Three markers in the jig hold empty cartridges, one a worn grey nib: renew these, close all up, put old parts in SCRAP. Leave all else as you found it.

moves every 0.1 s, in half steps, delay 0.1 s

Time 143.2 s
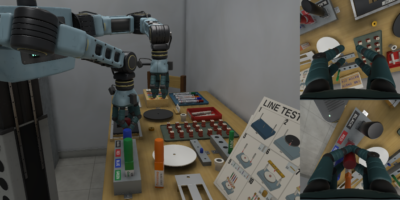C517 R479587461500600500576500566000t519499627i519507631m481500627r481494632e436505403 L509568498500600500523500597025t519521631i519480631m481480631r481521631e489504572

hold
hold
R498498501
R496488501
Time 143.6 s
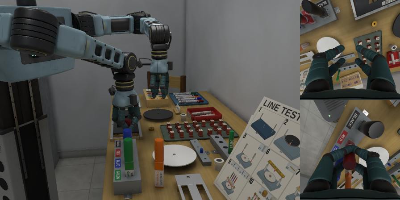C517 R479587461500600500576500566000t519499627i519507631m481500627r481494632e436505403 L509568498500600500523500597025t519521631i519480631m481480631r481521631e489504572

R496482501
R496478499
R496480499
hold
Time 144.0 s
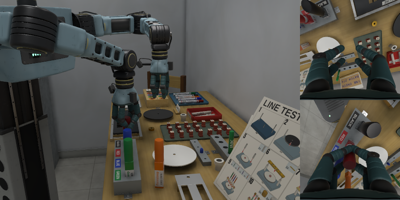C517 R479584461500600500576500566000t519499627i519507631m481500627r481494632e436504403 L509568498500600500523500597025t519521631i519480631m481480631r481521631e489504572

hold
R498498499
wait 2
R498500499496500499500
R498502501492500498500
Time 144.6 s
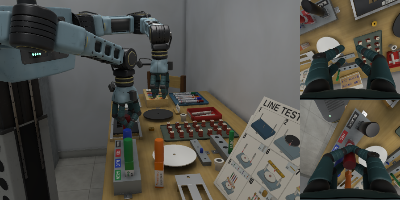C517 R479584461500600500576500566000t519499627i519507631m481500627r481494632e436504403 L509568498500600500523500597025t519521631i519480631m481480631r481521631e489504572

R498510501
R496518501
R496524499
R496522499
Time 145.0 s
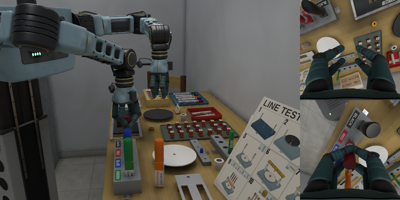C517 R479585461501600497576501566000t519499627i519507631m481500627r481494632e437504404 L509568498500600500523500597025t519521631i519480631m481480631r481521631e489504572

hold
R498506499
R498502499
hold
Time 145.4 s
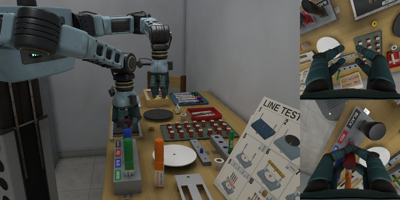C517 R479588461501600497576501565000t519499627i519507631m481500627r481494632e437505405 L509568498500600500523500597025t519521631i519480631m481480631r481521631e489504572

hold
R497502497502500501500
R497502497504500501500
R497502497506500502500
R497502497506508502500
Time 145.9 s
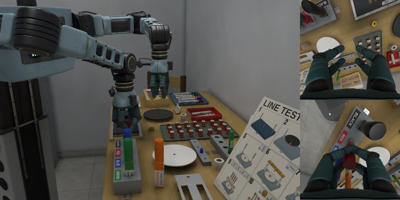C517 R479588461501600498576501566000t519499627i519507631m481500627r481494632e437505404 L509568498500600500523500597025t519521631i519480631m481480631r481521631e489504572

R497502497506546502500
R497502497504592501500
R496502499502628501500
R496500499502648501500
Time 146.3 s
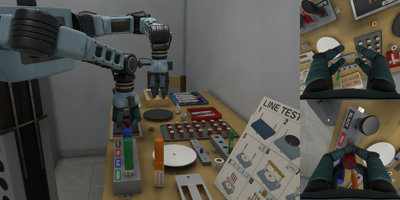C517 R479588461500600500594500535000t519499627i519507631m481500627r481494632e436506403 L509568498500600500523500597025t519521631i519480631m481480631r481521631e489504572

R496500499500656500500e502496501
R496500499500658500500
R496500499500658500500
R496500499501658498500
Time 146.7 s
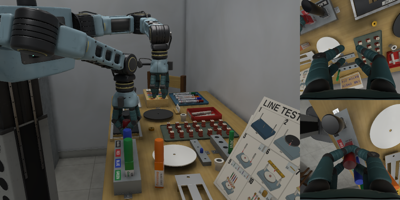C517 R479588461500600500589500455000t519499627i519507631m481500627r481494632e437505403 L509568498500600500523500597025t519521631i519480631m481480631r481521631e489504572

R498500499501658498500
R498500499501658498500e501496502
R498500499500658500500
R498500499502658501500
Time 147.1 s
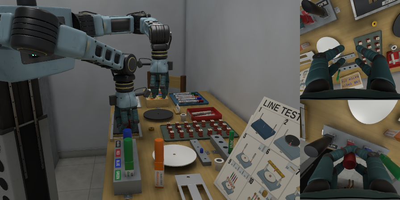C517 R479588461500600500527500404000t519499627i519507631m481500627r481494632e437505403 L509568498500600500523500597025t519521631i519480631m481480631r481521631e489503572

R498500499500658500500
R496500499500658500500e501492504 Le501498498
R496500499500658500500
R496500499500658500500
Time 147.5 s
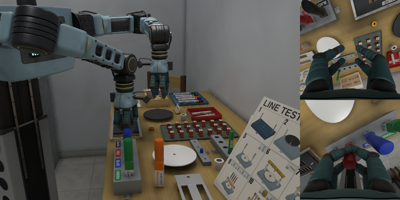C517 R479588461500600500447500415000t519499627i519507631m481500627r481494632e437504404 L509568498500600500523500597025t519521631i519480631m481480631r481521631e489503572

R498500499500658500500
R498500499500658500500
R498500499500658500500
R498500499500658500500
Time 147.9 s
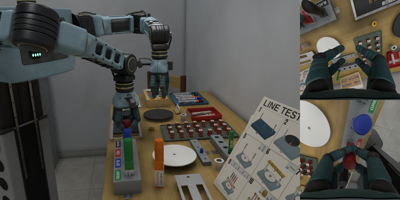C517 R479588461500600500401500483000t519499627i519507631m481500627r481494632e437503404 L509568498500600500523500597025t519521631i519480631m481480631r481521631e489503572

R498500499500658500500
R497500497500658500500
R497500497500658500500e502486507
R496500499500658500500
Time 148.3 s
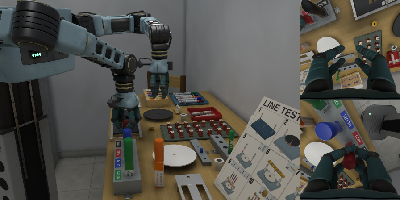C517 R479588461500600500421500562000t519499627i519507631m481500627r481494632e437502405 L509568498500600500523500597025t519521631i519480631m481480631r481521631e489503572

R498498499500658500500
R498498499500650500500t499532472i500452443m500459452r500549439
R498498499502612501500t499523483i500459461m500467469r500543458
Rt499502498i500484489m500492494r500517487
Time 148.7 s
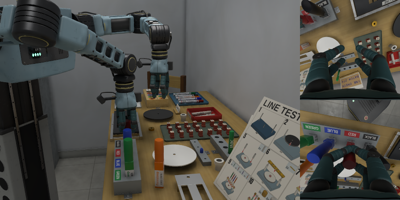C517 R479588461500600500488500599000t519499627i519507631m481500627r481493632e437500406 L509568498500600500523500597025t519521631i519480631m481480631r481521631e489503572

Rt499485503i500508499m500515503r500492498
R496500499500510500500t499484503i500511500m500518504r500489498
Rr500491500
Rt500492502i500509502m500513504
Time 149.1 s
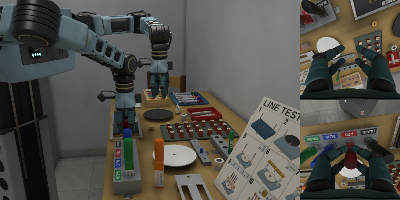C517 R479588461500600500501500600014t518484630i519515630m481514630r481485631e437500406 L509568498500600500523500597025t519521631i519480631m481480631r481521631e489503572

Rt500497501i500504501m500506502
R498498499500492500500m500502500
R498498499500454500500r500499500
R498498499500408500500
